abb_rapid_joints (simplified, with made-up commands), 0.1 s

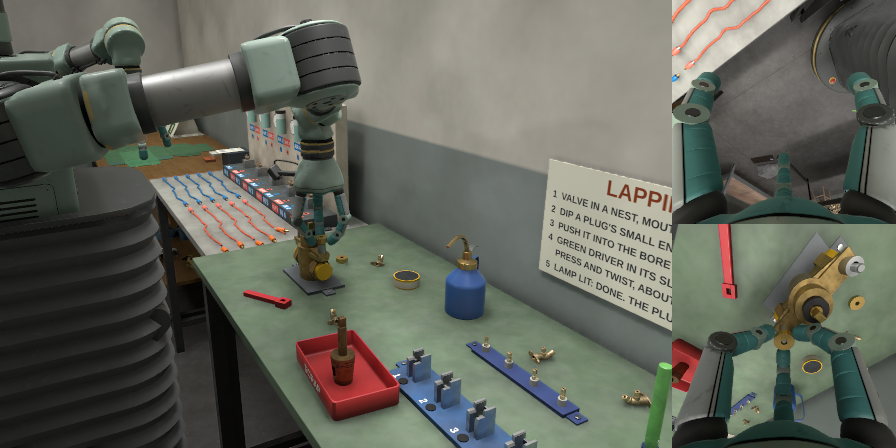R joints 102 17 -112 95 -104 85 -142, 498 -51 107, 0 -1 -100, 98 19 0, 24, tips 0 -20 146, 17 10 146, -18 10 146. L joints 85 94 -62 138 -121 133 -92, 248 409 221, 0 0 -100, 0 -100 0, 142, tips 0 82 147, 71 -41 147, -71 -41 147. Torso joints 251. Base. Camera 104 -958 468, 40 86 -32, 90 -43 -3
T_ROB_R: MoveAbsJ [102.1,17.3,-111.5,95.0,-104.5,85.1,-141.7], v10, fine, tool0;
T_ROB_R: g_MoveTo 24.2;
T_ROB_R: Set_thumb [0.0,-20.3,146.1];
T_ROB_R: Set_index [16.6,10.2,145.8];
T_ROB_R: Set_middle [-18.2,9.6,146.3];
T_ROB_L: MoveAbsJ [85.5,94.0,-61.8,138.5,-120.7,133.0,-92.0], v10, fine, tool0;
T_ROB_L: g_MoveTo 142.1;
T_ROB_L: Set_thumb [0.0,82.0,146.6];
T_ROB_L: Set_index [71.1,-41.0,146.5];
T_ROB_L: Set_middle [-71.1,-41.0,146.5];
Set_torso [251.3];
Set_base [0.0,0.0,0.0];

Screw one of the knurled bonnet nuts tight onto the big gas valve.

T_ROB_R: MoveAbsJ [102.4,17.0,-112.4,95.0,-103.8,84.1,-152.8], v40, fine, tool0;
T_ROB_R: g_MoveTo 23.7;
T_ROB_R: Set_thumb [0.0,-19.4,146.0];
T_ROB_R: Set_index [15.3,9.5,145.7];
T_ROB_R: Set_middle [-17.4,8.9,146.0];
